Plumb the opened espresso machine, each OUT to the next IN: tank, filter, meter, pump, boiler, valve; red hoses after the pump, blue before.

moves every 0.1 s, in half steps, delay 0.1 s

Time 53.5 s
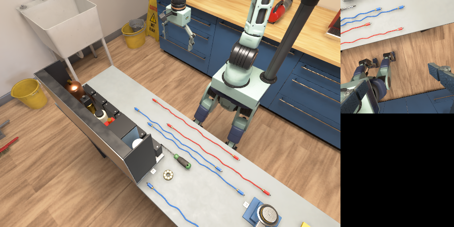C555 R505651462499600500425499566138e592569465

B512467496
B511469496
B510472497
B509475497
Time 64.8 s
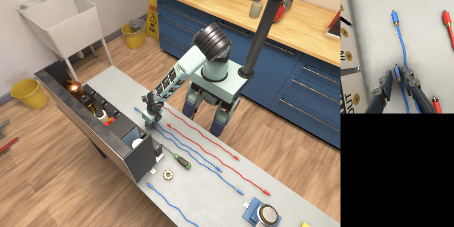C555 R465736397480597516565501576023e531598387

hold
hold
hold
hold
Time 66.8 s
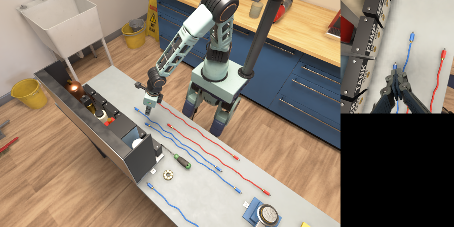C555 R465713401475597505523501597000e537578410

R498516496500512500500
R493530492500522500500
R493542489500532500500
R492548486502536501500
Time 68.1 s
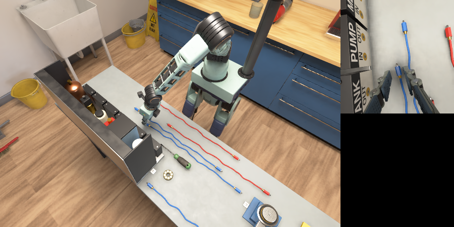C555 R462727397478596514557501582032e533592392

R502532501
R501536498498502499500
R501532498
R500520500500502500500
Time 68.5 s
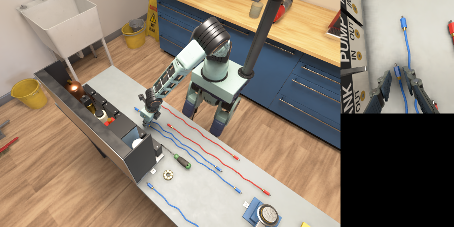C555 R463733397478597514558501582032e530595390

R500508500
hold
hold
R501502498500500500490
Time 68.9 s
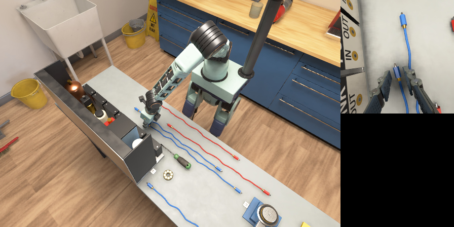C555 R463736397478597515559501581032e529597389

R501502498500500500490
R501502498500500500490
R500502500500500500476
hold
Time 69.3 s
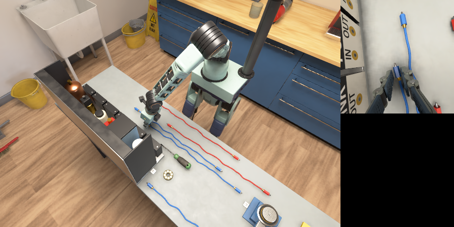C555 R463736397479597515559501581016e529597388

hold
hold
hold
hold
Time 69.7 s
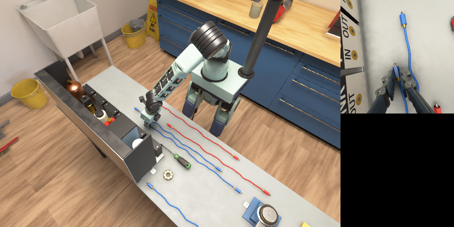C555 R463736397479597515559501581013e529597388

hold
R500492500
R499480502498498499500
R497462505500494500500
R497444510500488500500
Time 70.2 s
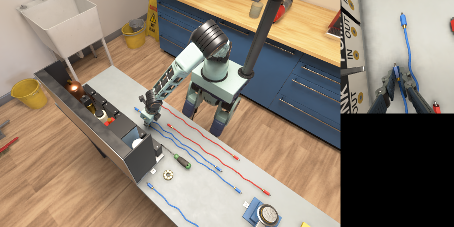C555 R463734397479597514558501581013e529596390

R497424512500476500500
R495418518500466500500
R499432518501456498500
R508452514501448498500
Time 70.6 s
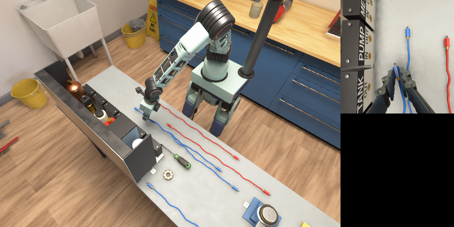C555 R462719399476597510543502590013e535584401

R520478505501444498500
R531502499499442497500
R536518493500442496500
R535522490500440496500
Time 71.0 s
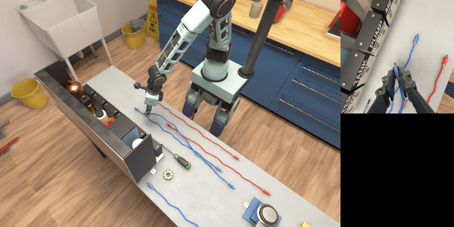C555 R466713401475597500503501600013e535576415

R526524487499440497500
R512524484499440497500
R497524477502440497500
R485522473502442497500
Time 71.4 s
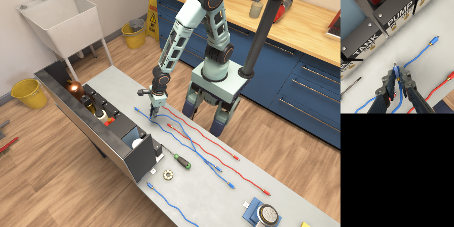C555 R471718398479597490460500592013e527575423

R477520471499452497500
R473516471499464497500
R475510474500478500500
R481508477500488500500
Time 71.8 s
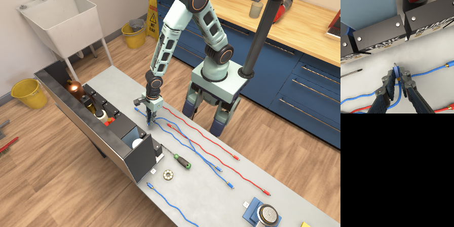C555 R466723392486598485429500570013e515580426

R487504483
R490502490
hold
hold
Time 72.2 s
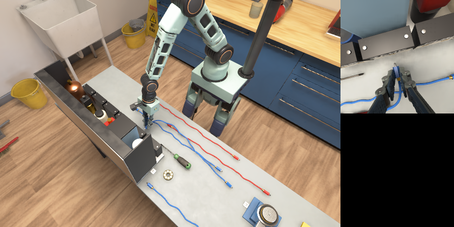C555 R463724388486598484426500567013e513582425

hold
R492502491497500505500
R485502482493498508500
R485502482
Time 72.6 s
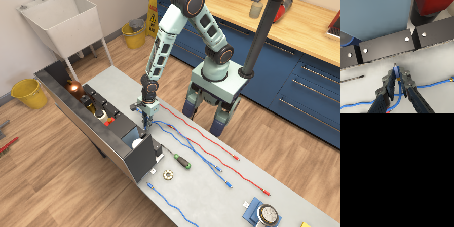C555 R462724387484597483426500567013e513582425

R487500486
R489498487499500502500
R487498486495500504500
R484496484494500506500
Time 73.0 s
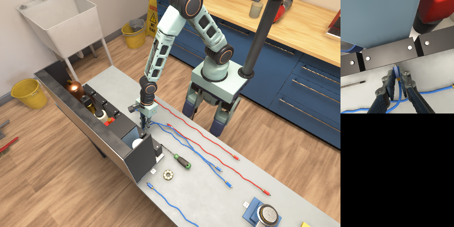C555 R460724384483597481426500567013e511583424

R477494480494500506500
R471492474496500507500
R469492470495500509500
R465490468491500511500
